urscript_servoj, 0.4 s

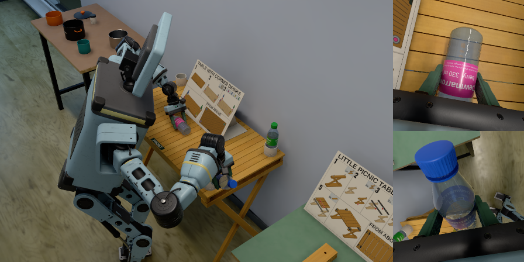R joints 107 68 -69 125 -97 97 -60, 444 -318 1003, 22 -3 -98, -88 -44 -18, 56. L joints 91 92 -108 122 -87 30 -49, 322 365 764, 21 -46 -86, -90 -43 1, 56. Torso joints 417. Base. Camera 211 -1506 2251, 8 77 -63, 99 -11 -1
servoj([1.8625, 1.1806, -1.2020, 2.1895, -1.6898, 1.6904, -1.0528]) # right
rq_move(125) # right
servoj([1.5820, 1.6076, -1.8851, 2.1214, -1.5101, 0.5220, -0.8503]) # left
rq_move(125) # left
set_torso([0.417])
set_base([0.000, 0.000, 0.0000])

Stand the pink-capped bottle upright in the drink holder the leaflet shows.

servoj([1.8638, 1.1804, -1.2009, 2.1895, -1.6882, 1.6918, -1.0525]) # right
rq_move(148) # right
servoj([1.6215, 1.6505, -1.8041, 2.1895, -1.5499, 0.6862, -0.6450]) # left
rq_move(148) # left
set_base([0.000, 0.000, -0.0001])
